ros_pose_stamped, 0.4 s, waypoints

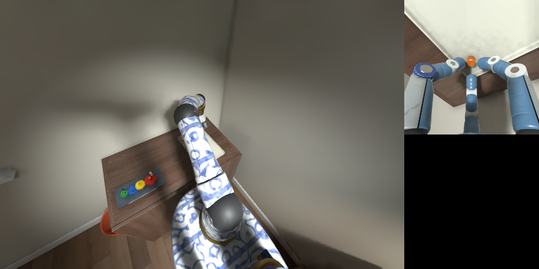R 617 -232 37, 5 -2 -100, 87 50 3, 23, tips 0 -20 146, 17 9 146, -17 10 146. Base. Camera 8 111 754, 57 -34 -75, -51 -86 0
pose: {position: {x: 0.6166, y: -0.2317, z: 0.0368}, orientation: {x: 0.500, y: 0.865, z: 0.004, w: 0.025}}
gripper: {position: 0.0229}
thumb: {thumb_x: 0.0000, thumb_y: -0.0197, thumb_z: 0.1465}
index: {index_x: 0.0166, index_y: 0.0094, index_z: 0.1462}
middle: {middle_x: -0.0170, middle_y: 0.0098, middle_z: 0.1464}
base: {forward: 0.0000, left: 0.0000, turn_left: 0.000}

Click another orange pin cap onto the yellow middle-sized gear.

pose: {position: {x: 0.6163, y: -0.2320, z: 0.0173}, orientation: {x: 0.503, y: 0.864, z: 0.002, w: 0.024}}
gripper: {position: 0.0133}
thumb: {thumb_x: 0.0000, thumb_y: -0.0147, thumb_z: 0.1465}
index: {index_x: 0.0126, index_y: 0.0074, index_z: 0.1462}
middle: {middle_x: -0.0130, middle_y: 0.0078, middle_z: 0.1464}
base: {forward: 0.0001, left: 0.0000, turn_left: 0.000}
